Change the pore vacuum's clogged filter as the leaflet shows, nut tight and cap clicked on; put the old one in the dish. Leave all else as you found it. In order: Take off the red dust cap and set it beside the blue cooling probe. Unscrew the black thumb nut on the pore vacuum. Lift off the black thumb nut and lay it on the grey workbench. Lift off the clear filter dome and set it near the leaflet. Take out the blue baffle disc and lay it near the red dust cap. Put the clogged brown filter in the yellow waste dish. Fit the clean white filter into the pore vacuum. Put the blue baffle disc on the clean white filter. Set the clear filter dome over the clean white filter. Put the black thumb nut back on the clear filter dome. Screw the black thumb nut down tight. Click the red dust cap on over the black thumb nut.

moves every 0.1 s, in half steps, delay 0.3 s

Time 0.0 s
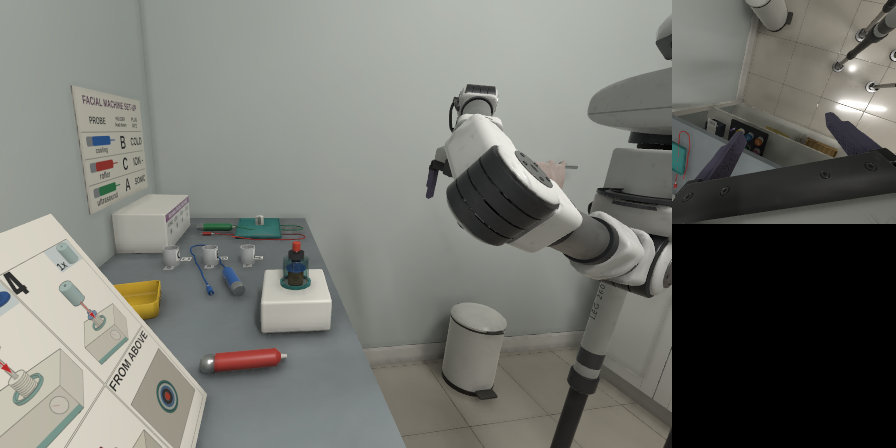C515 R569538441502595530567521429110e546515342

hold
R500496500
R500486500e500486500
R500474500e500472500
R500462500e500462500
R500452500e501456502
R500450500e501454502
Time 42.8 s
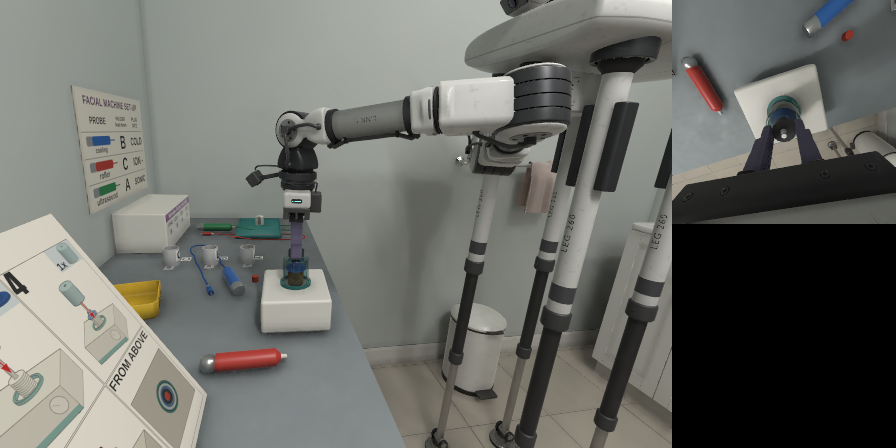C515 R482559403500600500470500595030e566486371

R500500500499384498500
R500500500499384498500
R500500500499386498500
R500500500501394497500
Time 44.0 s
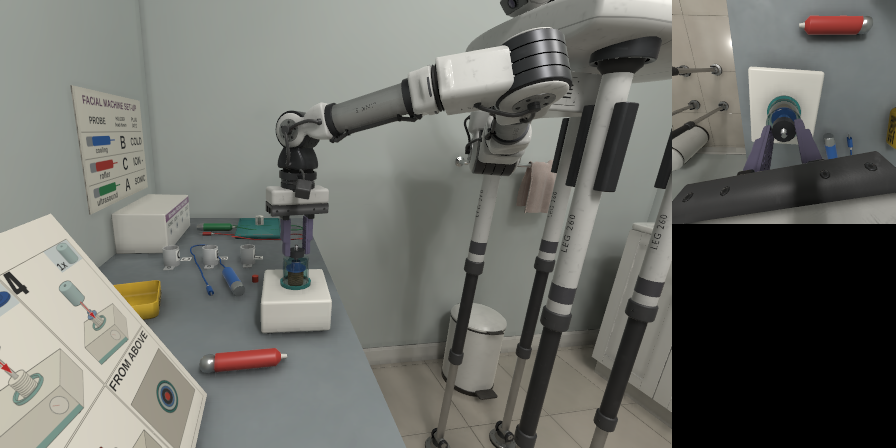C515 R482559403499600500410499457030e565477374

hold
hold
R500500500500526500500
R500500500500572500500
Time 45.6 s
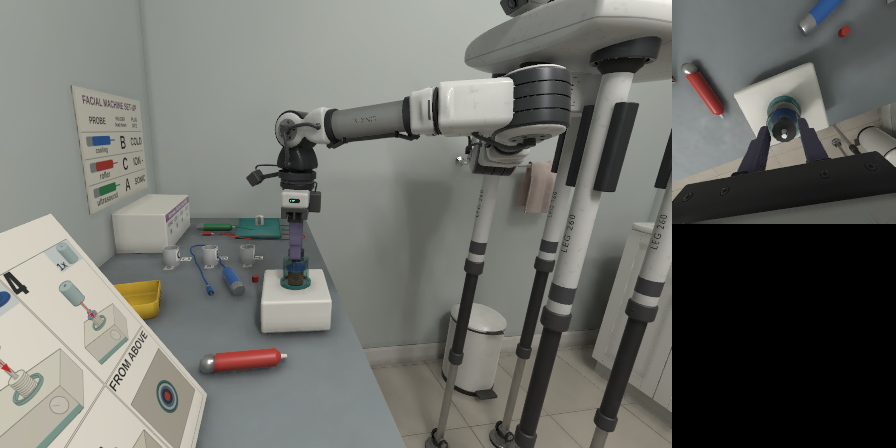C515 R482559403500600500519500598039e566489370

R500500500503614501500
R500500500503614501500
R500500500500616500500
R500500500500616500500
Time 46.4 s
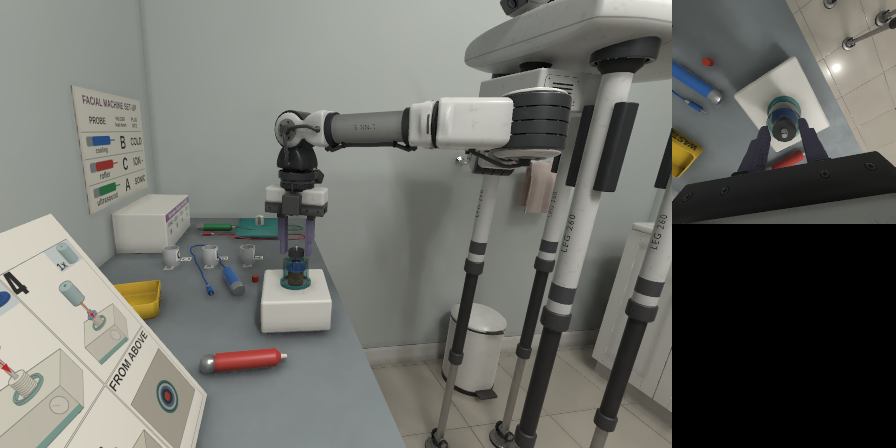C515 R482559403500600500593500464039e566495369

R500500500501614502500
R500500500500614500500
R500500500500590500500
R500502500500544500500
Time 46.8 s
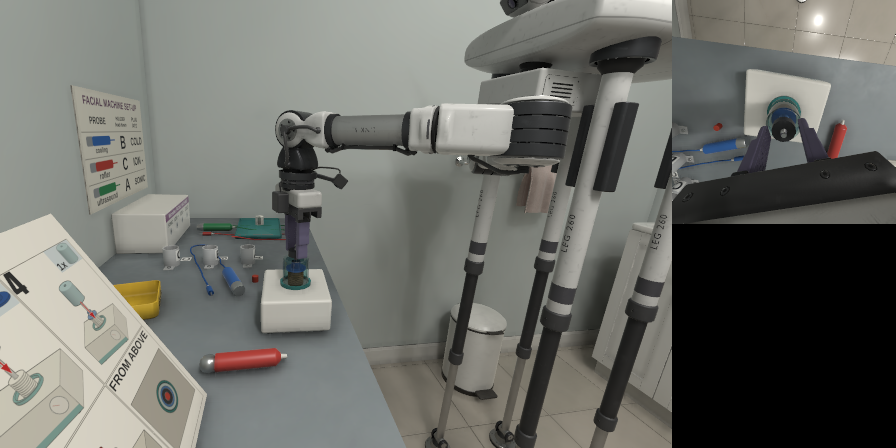C515 R482559403500600500533500405039e567497369

hold
R500500500
hold
R500500500500498500461
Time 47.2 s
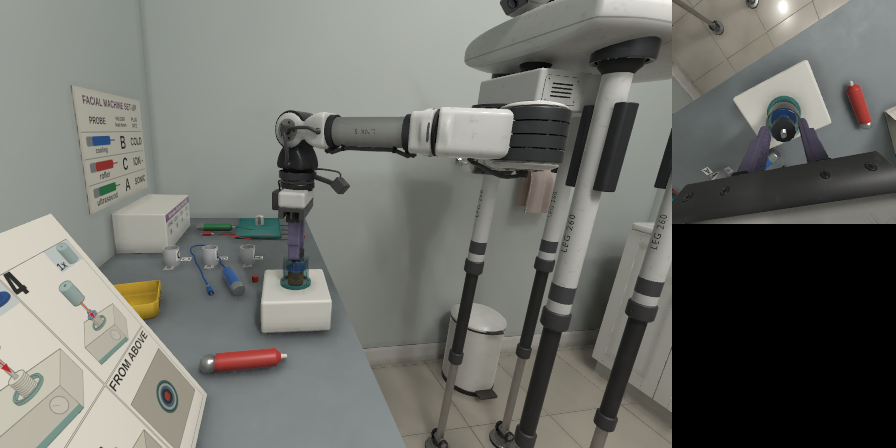C515 R482559403500600500492500400039e566498369

hold
hold
hold
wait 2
R499500498500474500500
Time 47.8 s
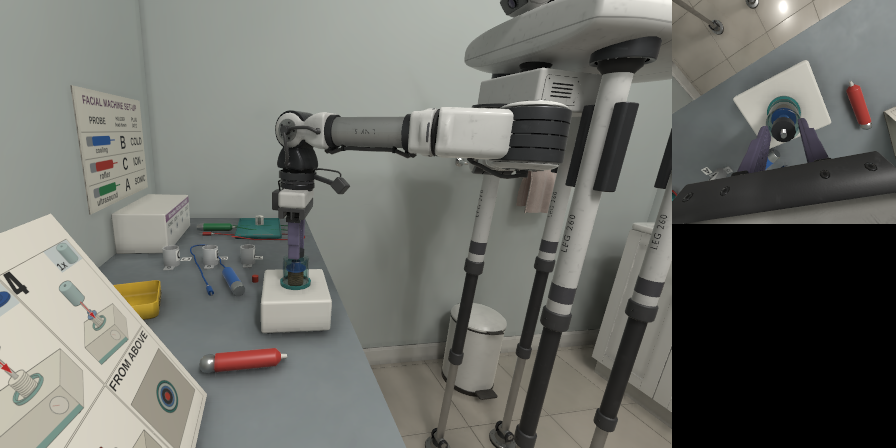C515 R482559403500600500493500400032e566498369

R499500498500428500500
R499500498499396498500
R499500498499386498500e498496501
R499500498499384498500
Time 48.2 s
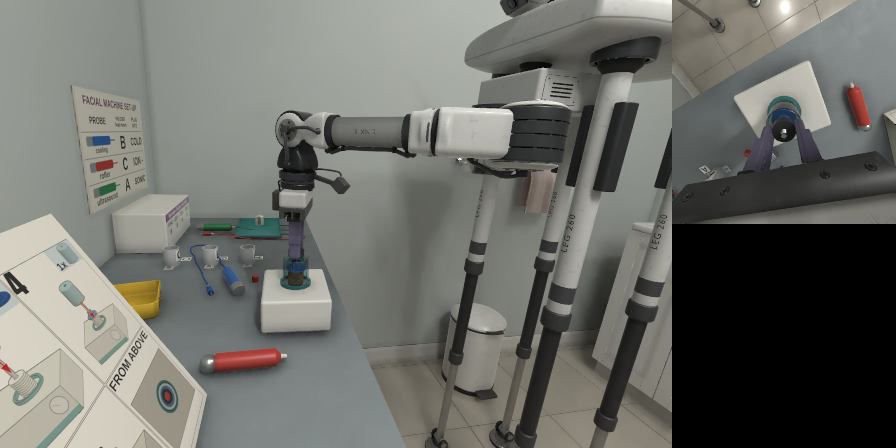C515 R482559403500600500508500400030e566498369

R499500498499384498500
R499500498499384498500
R499500498499384498500
R499500498499384498500
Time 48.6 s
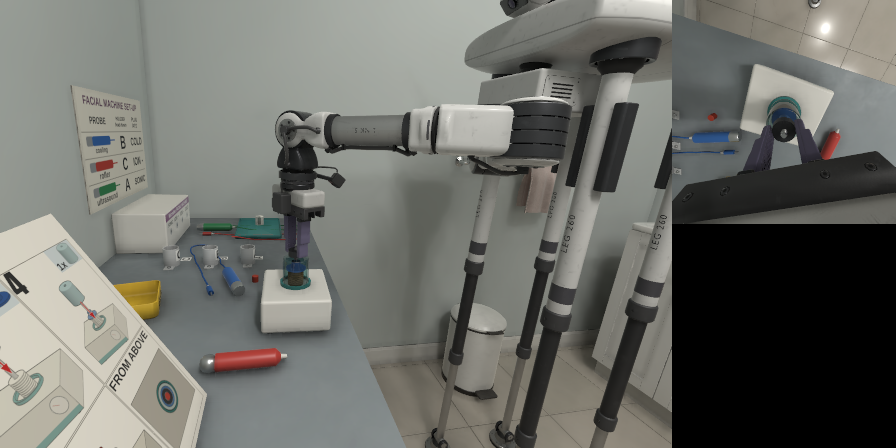C515 R482559403500600501580500440030e566496369

R500500500499382498500
R500500500499382498500
R500500500499384498500
R500500500499386498500e495490503
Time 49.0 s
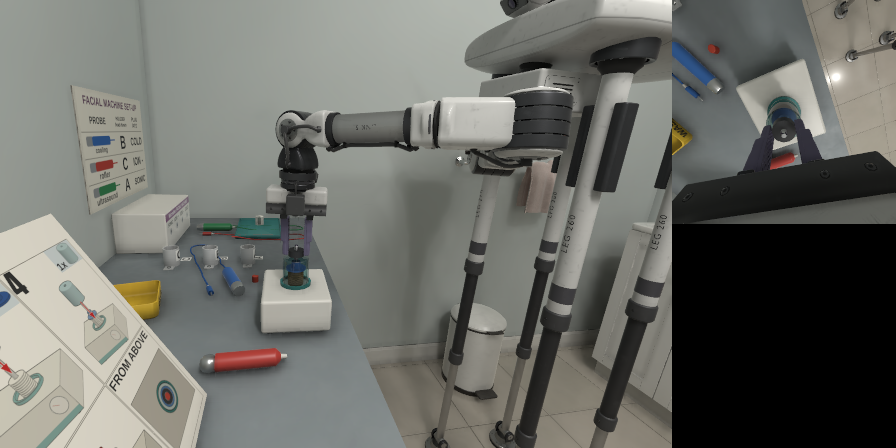C515 R482559403499600501599501512030e567494369

R500500500501386497500
R500500500501384497500
R500500500501384497500
R500500500499384498500
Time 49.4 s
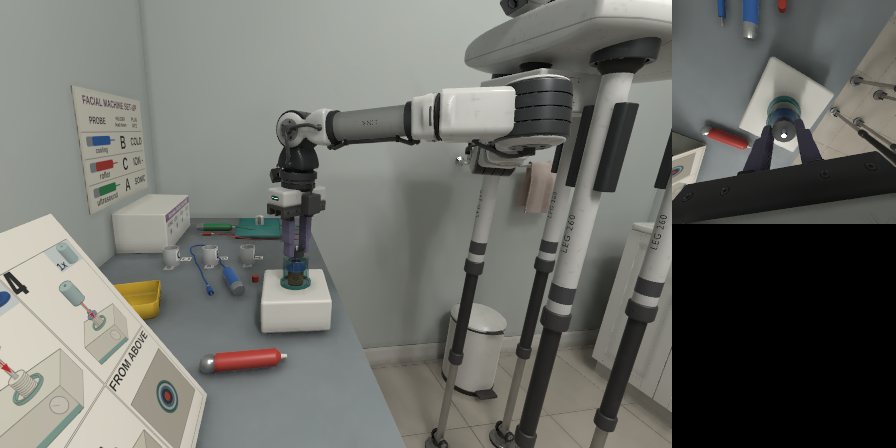C515 R482559403499600500545500589030e566490370

R500500500500386500500
R500500500500386500500
R500500500499384498500
R500500500499384498500
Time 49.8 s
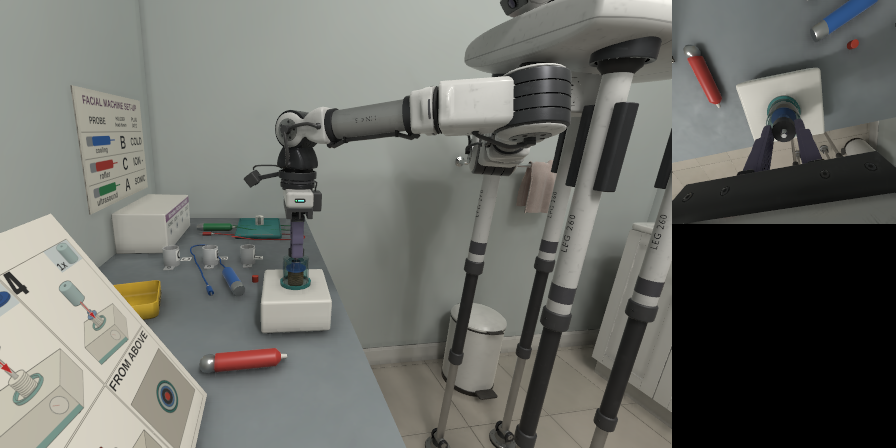C515 R482559403500600500460500592030e566486371

R500498500499386498500
R500498500499386498500e497480507
R500498500500384500500
R500498500500410500500
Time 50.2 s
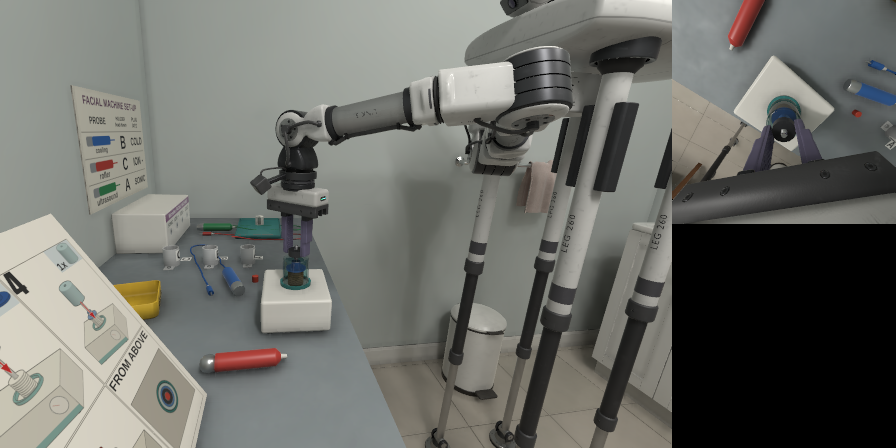C515 R482559403500600500404500528030e565480373

R500498500500458500500
R500500500500490500500
hold
hold
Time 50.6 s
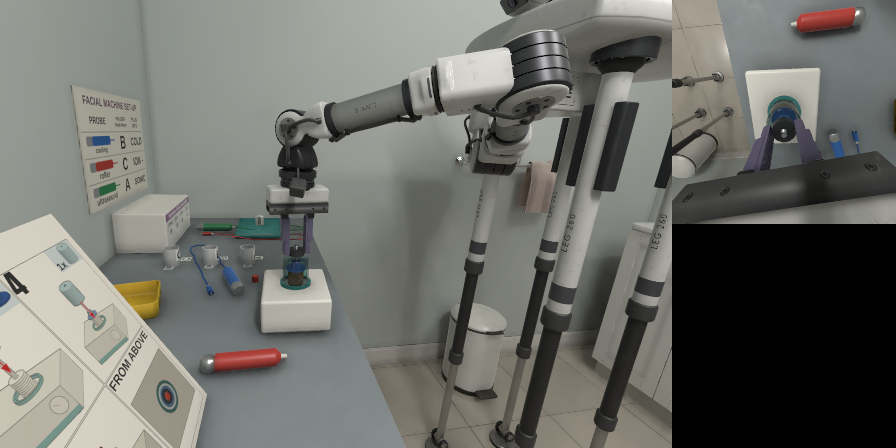C515 R482559403500600500409500458030e565477374

R500484500
R500468500e505506497
R496446498500504500500e507508496
R488436493500514500500e501496502
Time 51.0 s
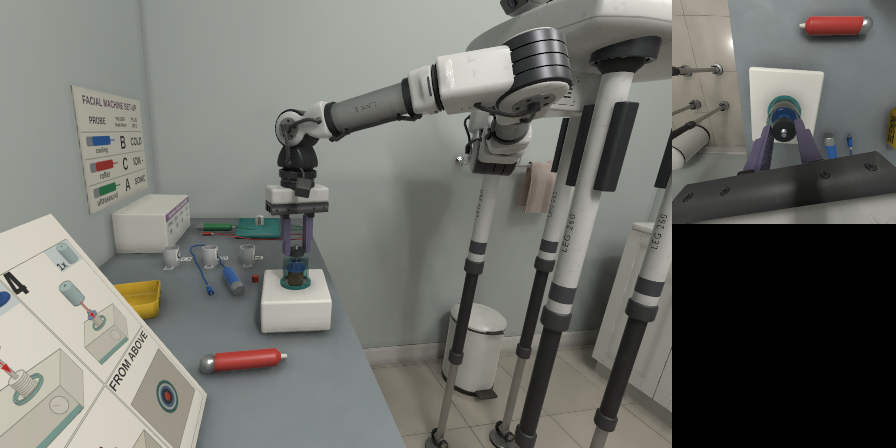C515 R482558403500600500410500457030e565476374

R462466480500544500500e476512504
R438514469500572500500
R428554464500582500500
R429574463500580500500
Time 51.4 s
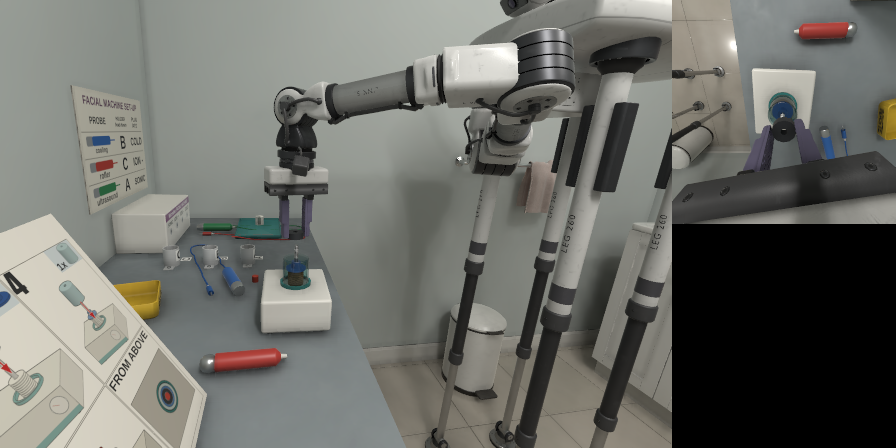C515 R480547402499600500406499465030e564478374

R430580465499580503500
R432582464499580503500
R432582464499578503500
R433584466499576503500
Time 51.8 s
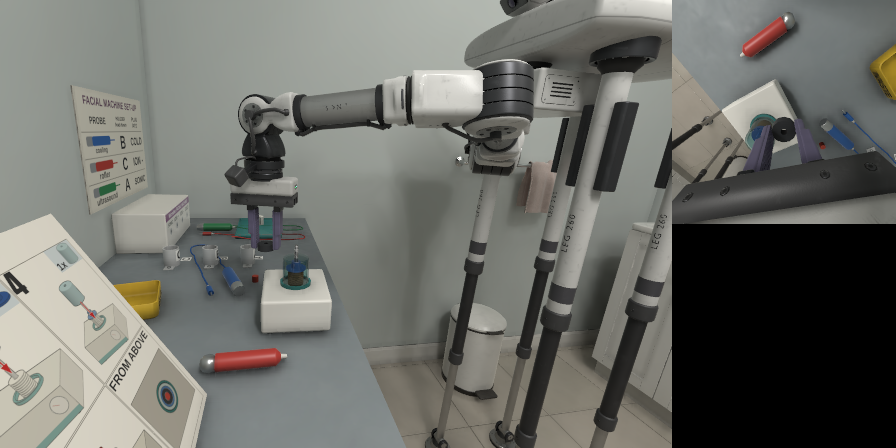C515 R465559394501600500403501524030e551492376

R443584473499564503500
R458584480499548503500
R477568487499528503500
R490548492498512501500
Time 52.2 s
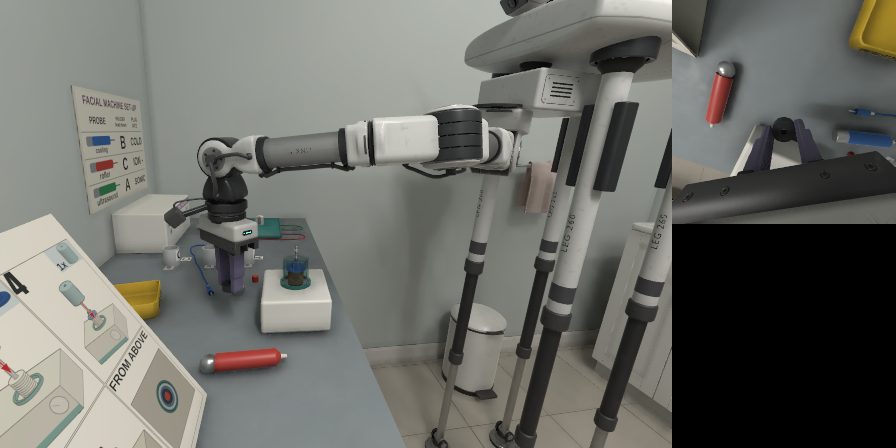C515 R450576387501600500432500573030e539505384

R496524498498504501500
hold
hold
hold
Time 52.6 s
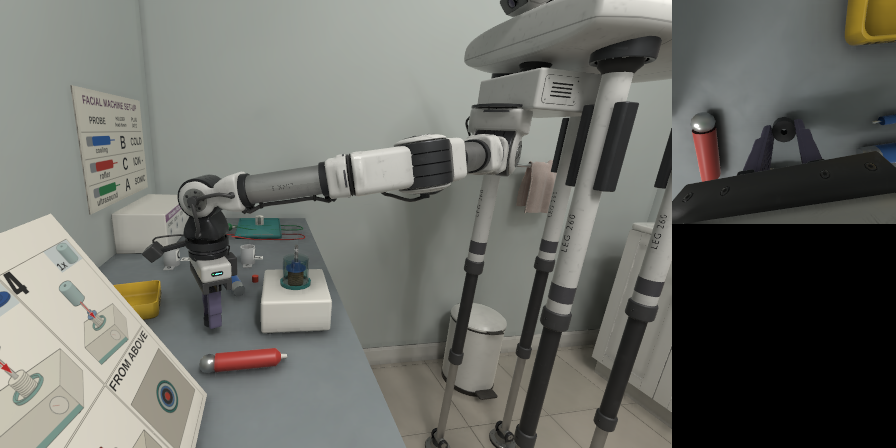C515 R446589384500600500446500584030e535512387

R500504500
R500508500
R500510500
R500510500
R500508500
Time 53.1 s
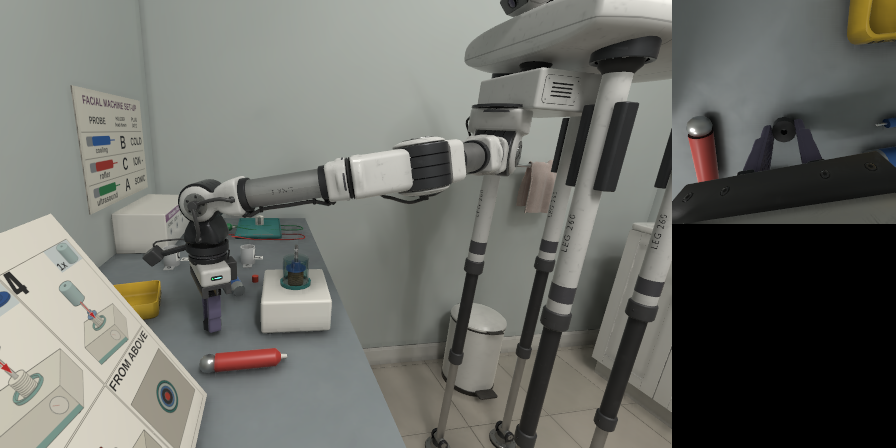C515 R446590385500600500446500584030e535512387

R500506500
R500506500
R500500500
hold
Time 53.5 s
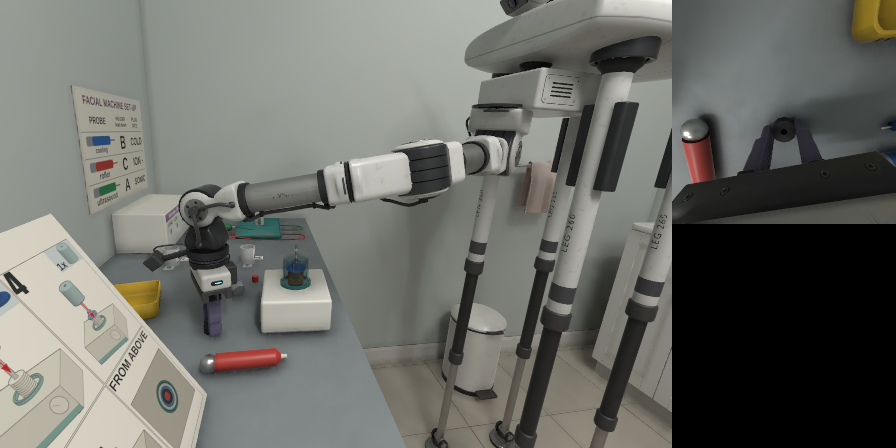C515 R446592385500600500446500584030e535513387

hold
hold
hold
hold
R500500500500500500540
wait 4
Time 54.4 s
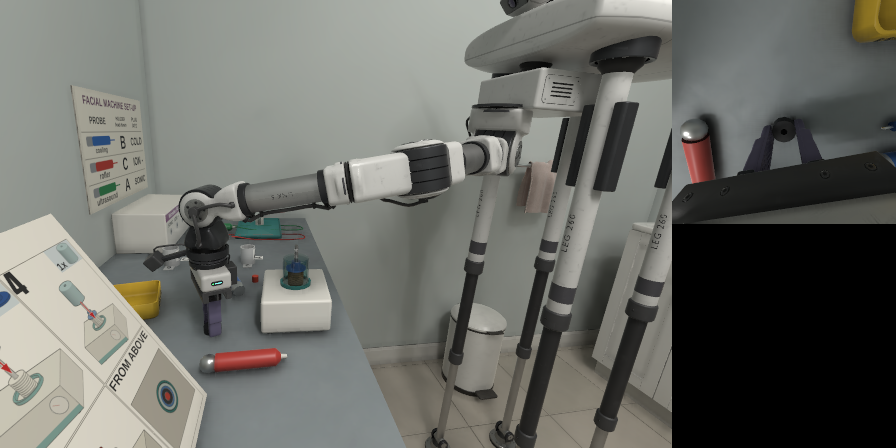C515 R446592385500600500446500584030e535513387

hold
hold
hold
R500498500
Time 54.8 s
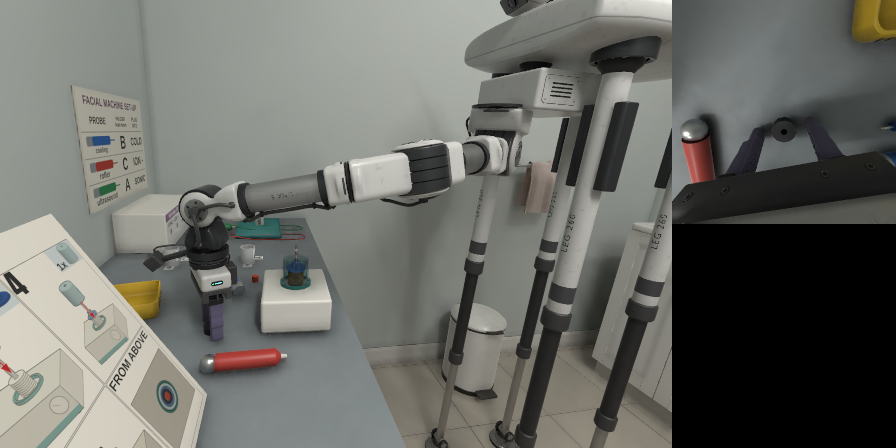C515 R446592385500600500446500584070e535513387

R500482500
R503462501
R511438505498500504500
R522424511494500509500
R540424519486500519500
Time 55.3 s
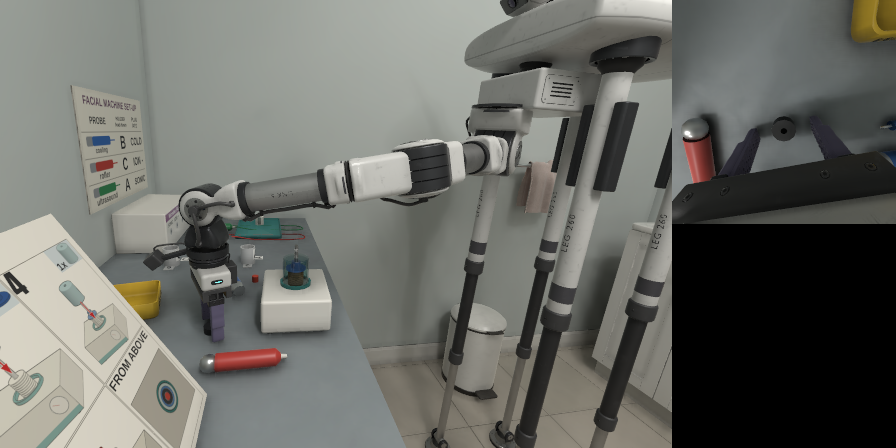C515 R446589385500600500446500584070e535511387

R554430526482500527500
R563434532481500530500
R564434534481500530500
R562436535481500530500
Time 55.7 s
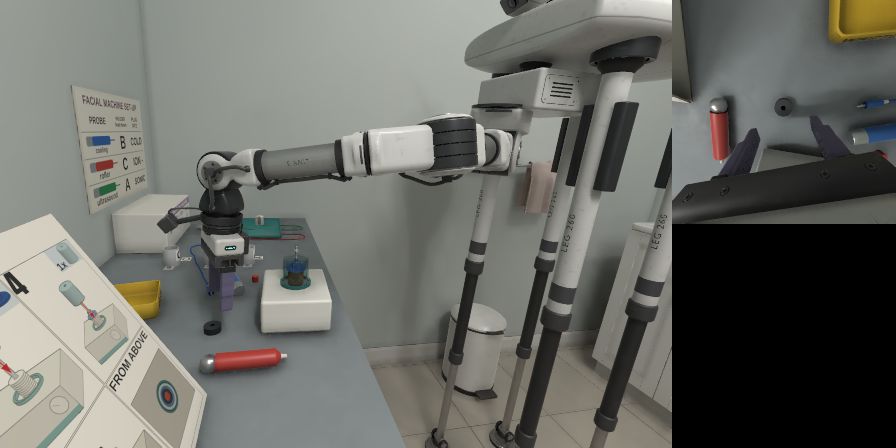C515 R452574388489599492446501584070e550497376

R561436533481500530500
R561434533481500530500e575452490
R563434532483500528500e572464492
R560442532483500528500e564494488
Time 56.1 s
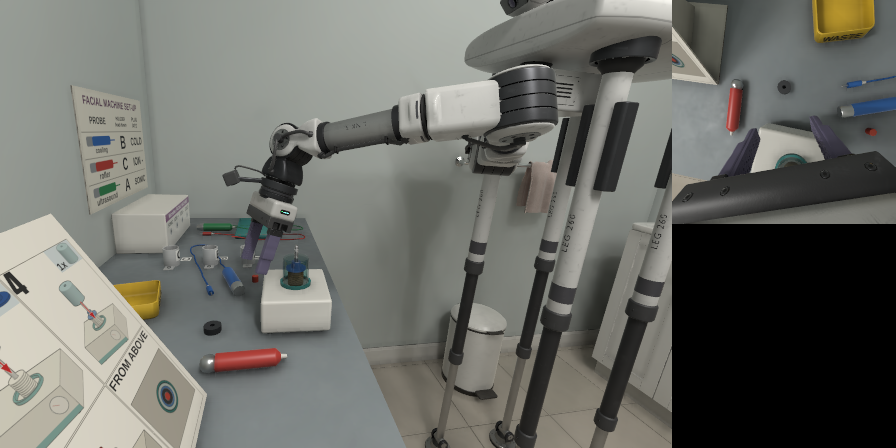C515 R466559395467592478446501584070e569483371

R552456527484500526500e551512487
R534488518490500517500e528516491
R513516508496500508500
R503518501
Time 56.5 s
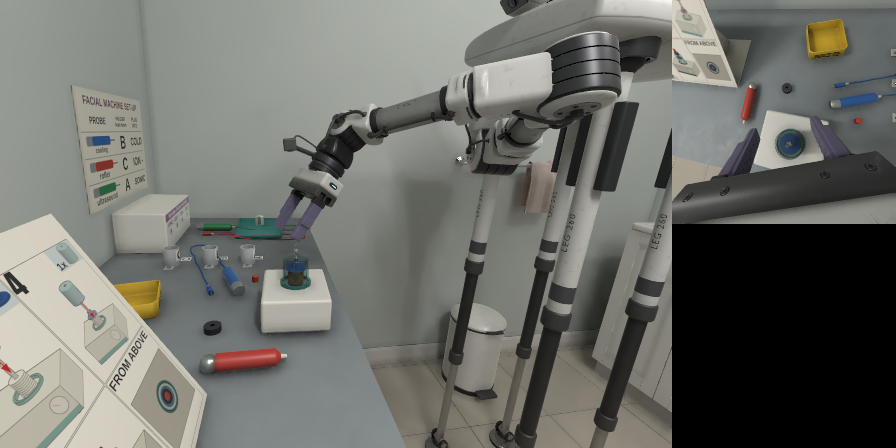C515 R480545403447579467447500585070e583480368

R500508500
hold
hold
hold
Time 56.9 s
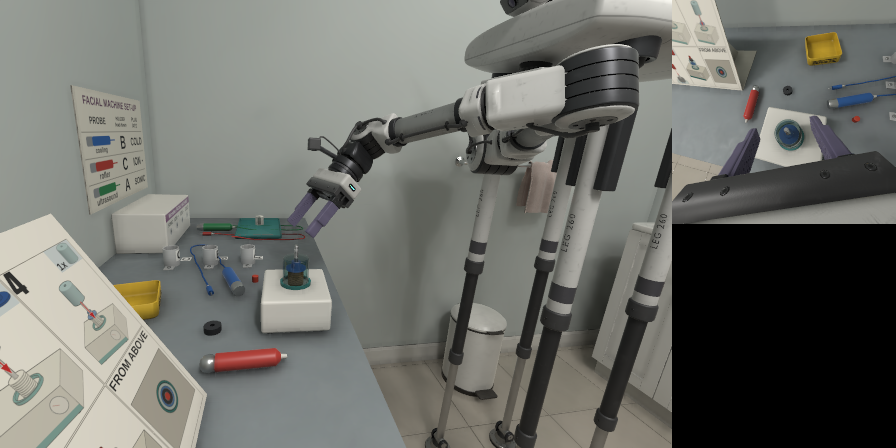C515 R483547404443574465447500585070e584482368

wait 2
R492518496
R486538490498500501500
R490556492
R496568498
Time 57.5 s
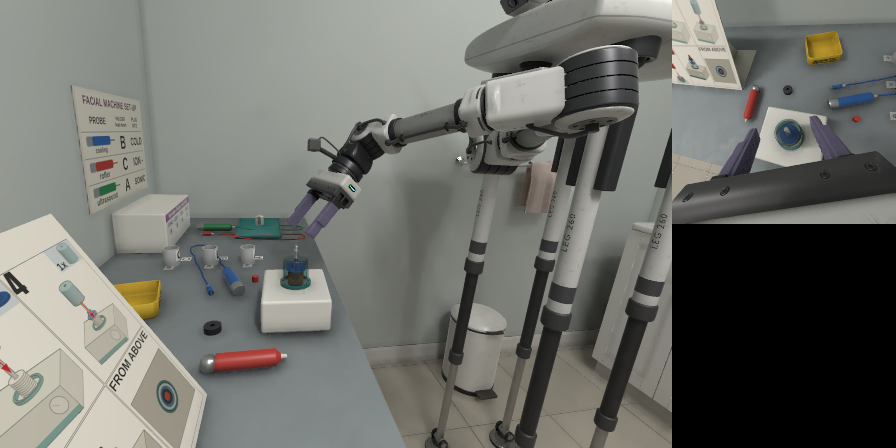C515 R483547404443574465447500585070e583483367

R498564501
R500552500
R500536500e490516500
R500520500e494506502
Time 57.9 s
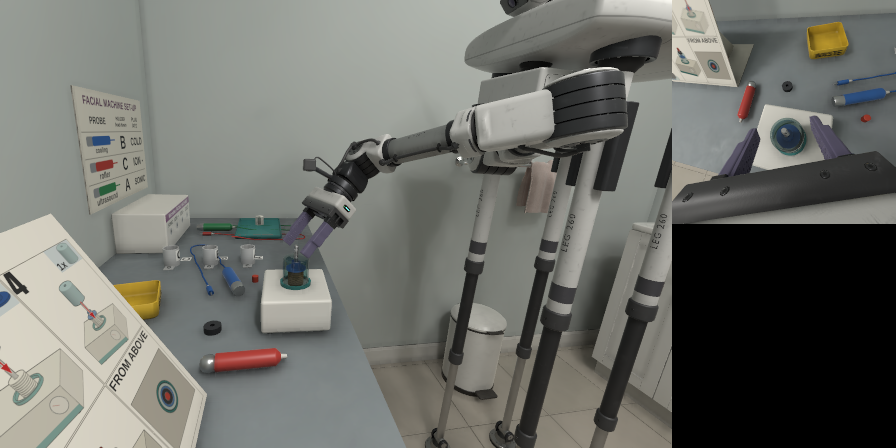C515 R481560403443574464447500585070e580492366

R500508500
hold
hold
hold
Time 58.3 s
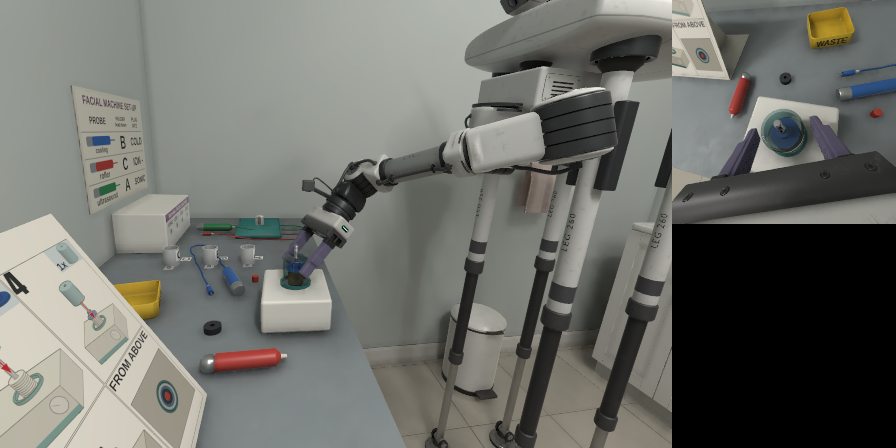C515 R481567403443574464447500585070e579495366

R500502500500500500460
R500502500500500500460
R500500500500500500460
hold
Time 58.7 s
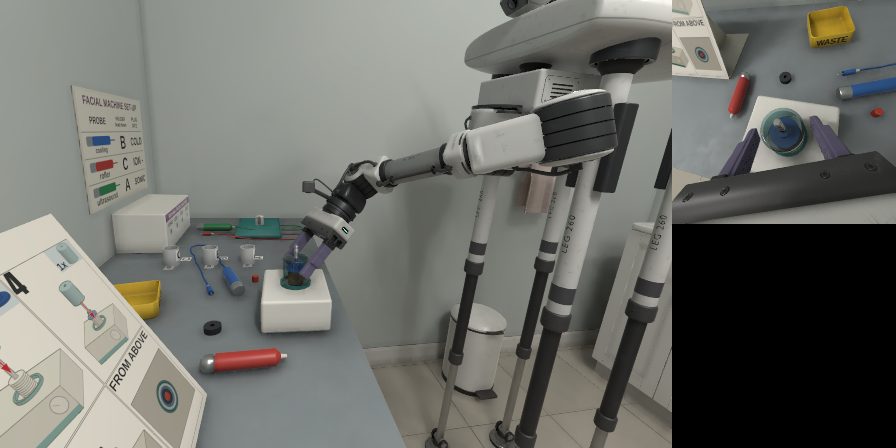C515 R481567403443574464447500585070e579495366

hold
R500500500500500500460
R500500500500500500490
R500500500500500500490
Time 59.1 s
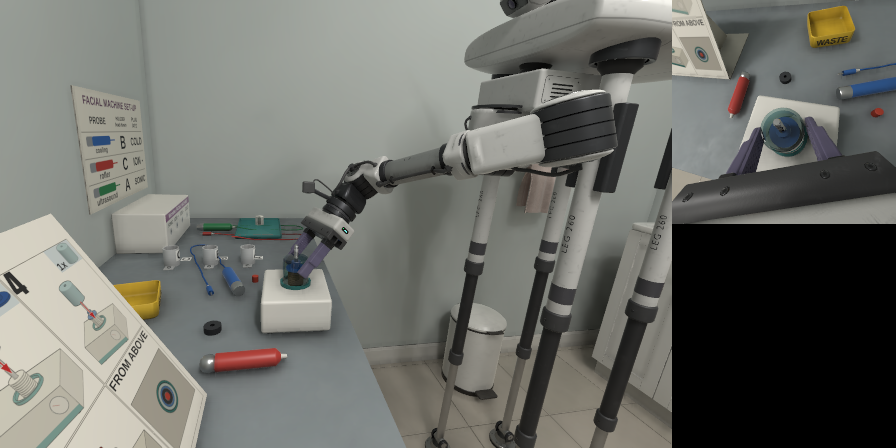C515 R481567403443574464447500585052e579495366

R500498500500500500490
R500486500
R501470502
R501450502
R500436500
R500430500e513448508
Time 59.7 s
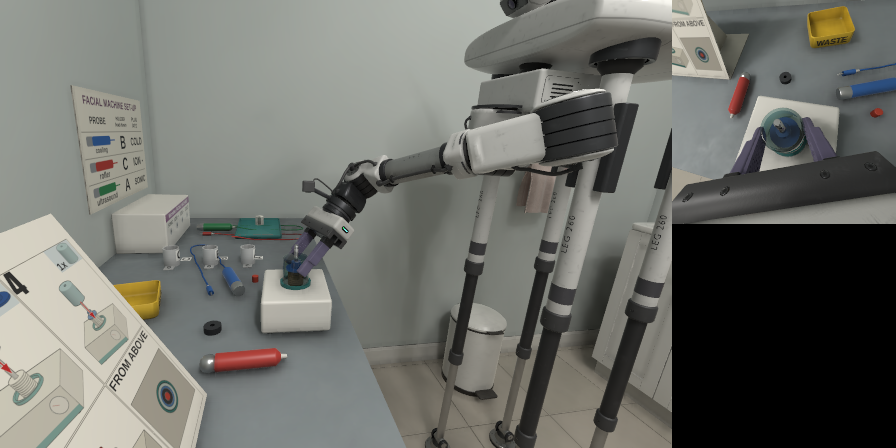C515 R481565403443574464447500585051e579493366

R501430497e514448510
R499434484501498497500e522458507
R498446465501496497500
R499488438500494500500
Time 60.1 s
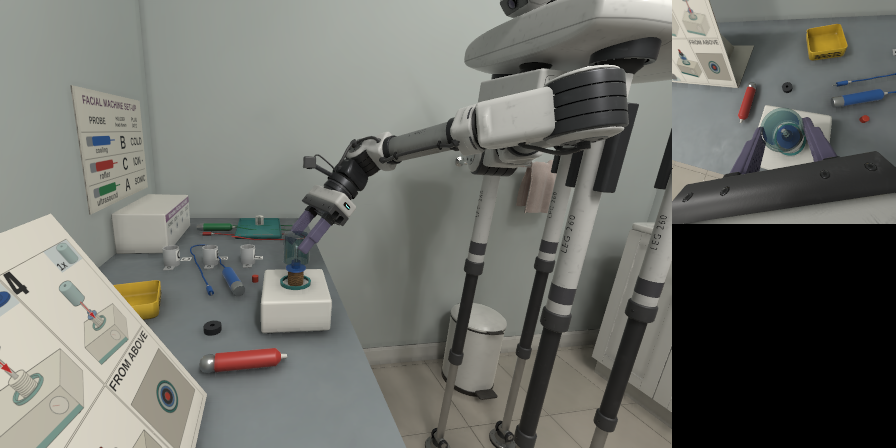C515 R481551403443574464447500585051e582483368

R498530415499492503500
R496550401500490500500
R496552401500490500500e525530490
R497552403500490500500e519528492
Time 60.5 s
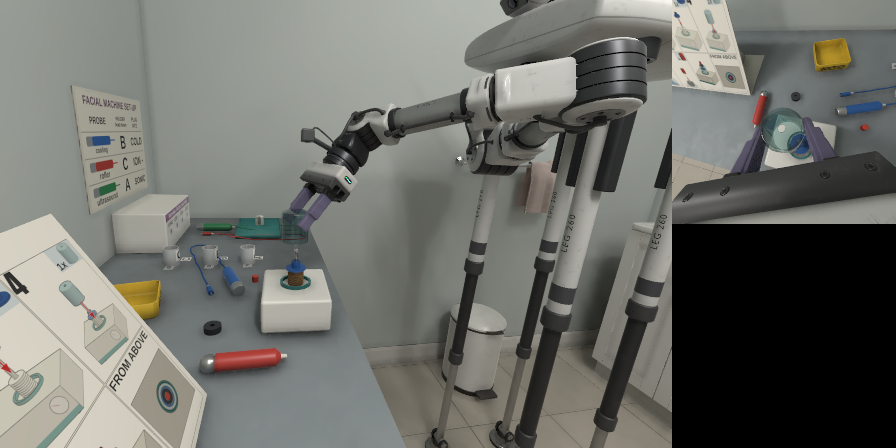C515 R481545393445574462444500583051e589483367

R499550402498490501500e519534492
R497552403500490500500e514534493
R497552403500490500500e504534495
R497550403500490500500e499532496
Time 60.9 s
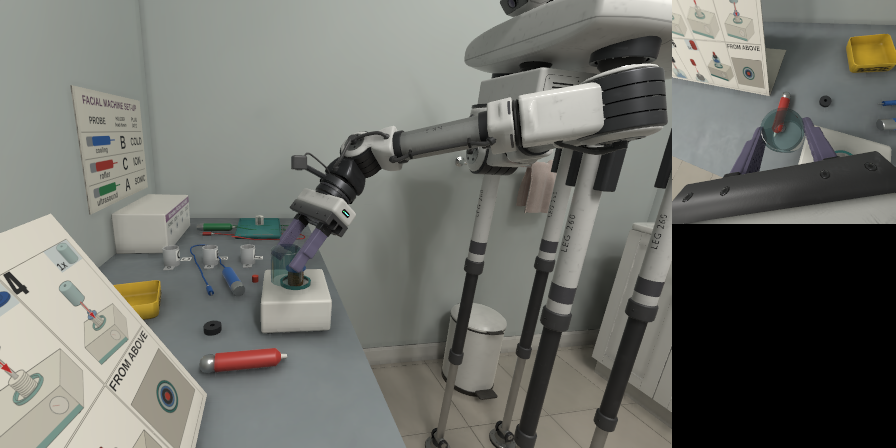C515 R480556371448575458438500578051e594490365

R498552407498490501500
R498560419498492501500
R499566438501494502500
R498558465500496500500
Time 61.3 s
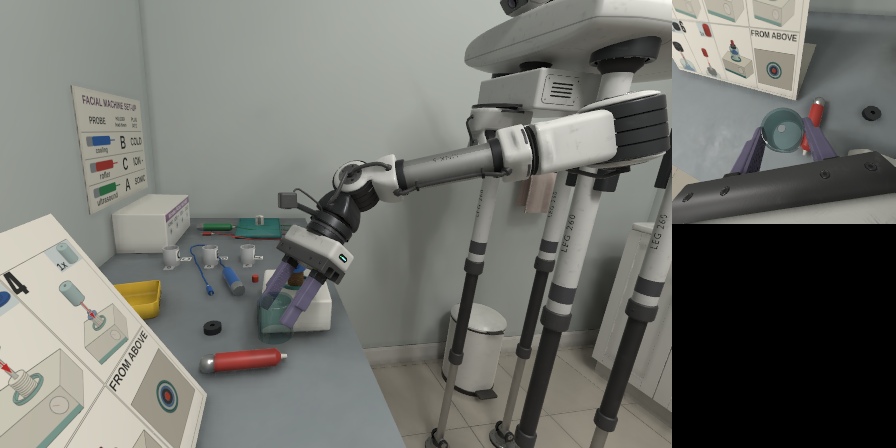C515 R479567349451575454432500573051e594498364

R498544487
R499522498
hold
hold
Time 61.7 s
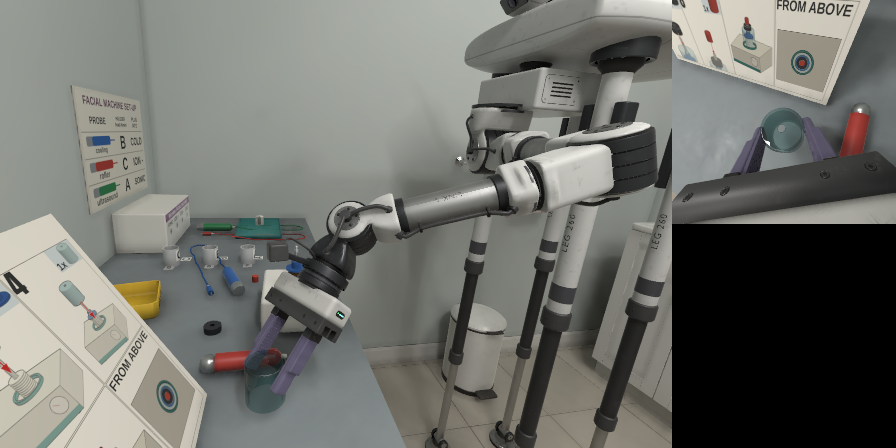C515 R479581338453574452429501571051e592507364

R500500500
R500504500
R500510500
R500510500
R500508500
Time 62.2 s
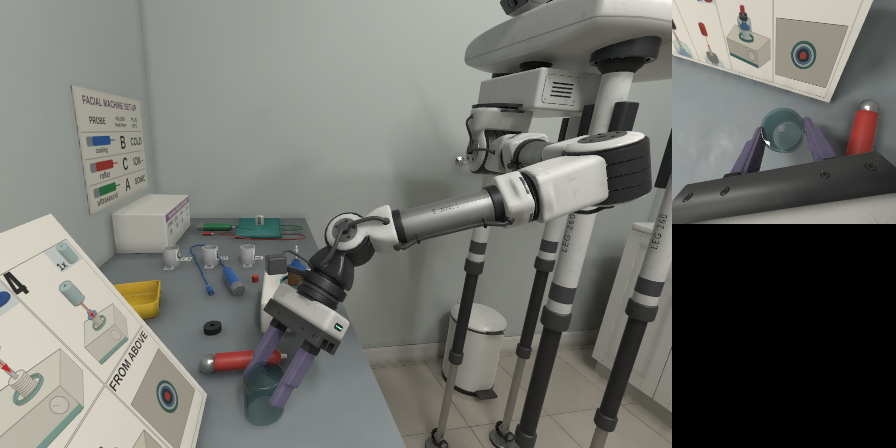C515 R479582338453574452429501571051e592508364

R500506500
R500506500
R500506500
R500500500
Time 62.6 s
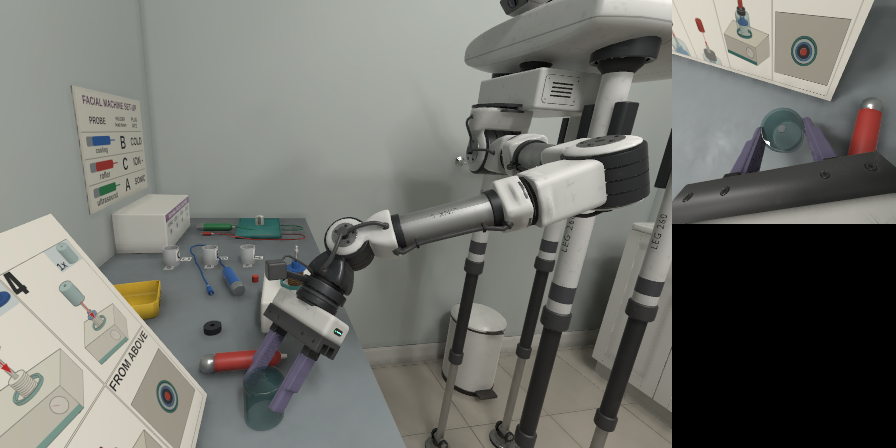C515 R479584338453574452429501571051e592509364

hold
hold
hold
hold
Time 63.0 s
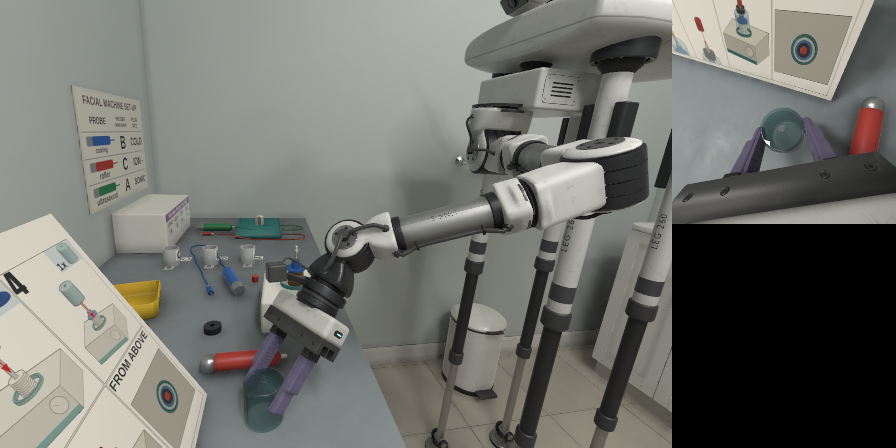C515 R479585338453574452429501571051e592509364

hold
R500500500500500500519
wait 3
R501498502
R503486505
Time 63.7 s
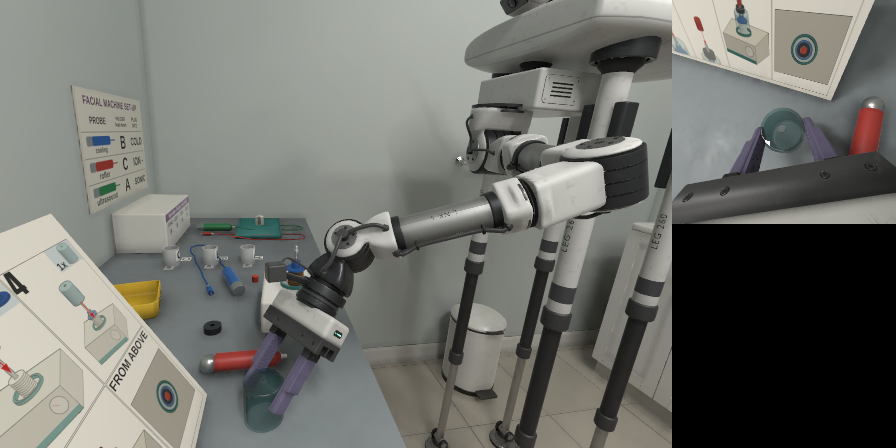C515 R479585338453574452429501571066e592509364

R507466507
R511440512
R509420520
R506422544500504500500e514446503
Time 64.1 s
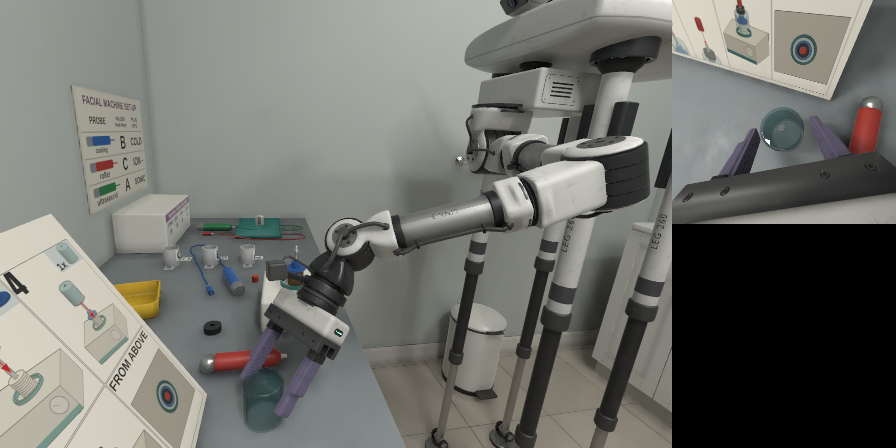C515 R479583338453574452429501571070e593507364

R505436572500508500500e512452504
R503448590500510500500e503460505
R502456595500510500500
R502458595500510500500
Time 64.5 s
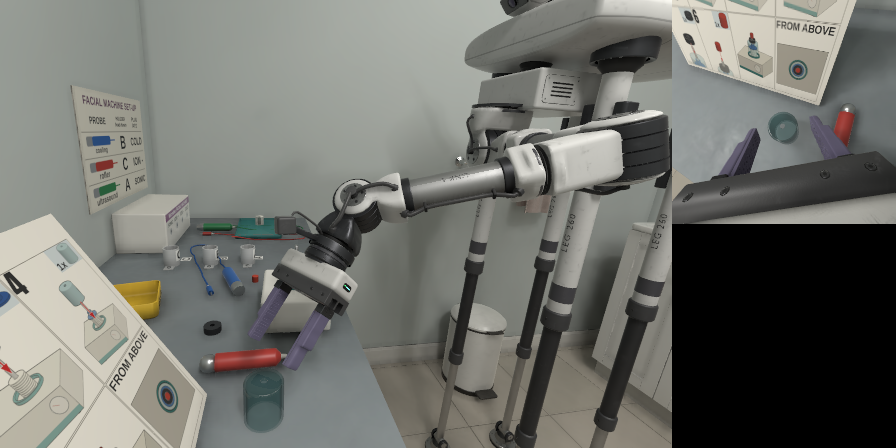C515 R481567346452574453431500572070e597496364

R503460597500510500500
R501460598500510500500e486468505
R501458598502510499500
R503458597502510499500
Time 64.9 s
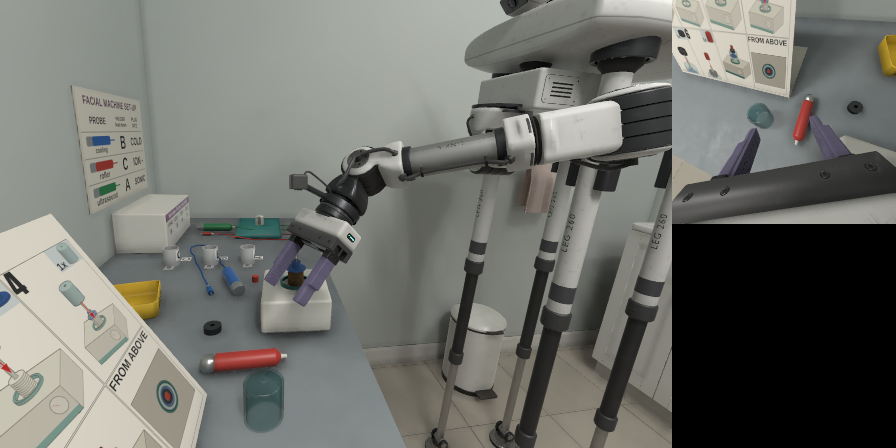C515 R482557367448574457436500577070e596490365

R503460597500510500500
R502468593501508502500
R502478585501508502500e462482509
R500498558500506500500e468488507
